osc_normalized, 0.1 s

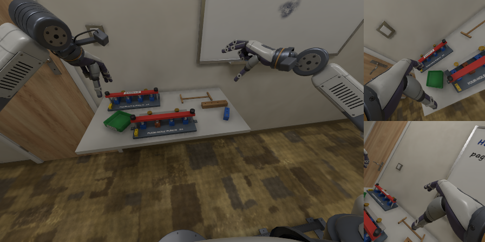R 597 -284 341, 55 48 -68, 62 31 72, 96, tips 15 -12 123, 23 106 124, 6 106 125, -10 40 66, -21 39 60. L 611 211 284, 0 0 -100, -100 0 0, 96, tips 15 12 123, 23 -106 124, 6 -106 125, -10 -40 66, -22 -39 60. Base. Head -9 44. Camera 131 -13 516, 72 -12 -69, -16 -99 0

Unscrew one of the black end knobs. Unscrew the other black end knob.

[-0.001, 0.102, -0.061, 0.031, 0.210, 0.040, -1.00, 0.000, 0.000, 0.000, 0.000, 0.000, 0.000, 0.000, 0.000, 0.000, 0.000, 0.000, 0.000, 0.000, 0.000, 0.000, 0.000, 0.000, 0.000, 0.000, 0.000, 0.000, -1.00, 0.000, 0.000, 0.000, 0.000, 0.000, 0.000, 0.000, 0.000, 0.000, 0.000, 0.000, 0.000, 0.000, 0.000, 0.000, 0.000, 0.000, 0.000, 0.000, 0.000]
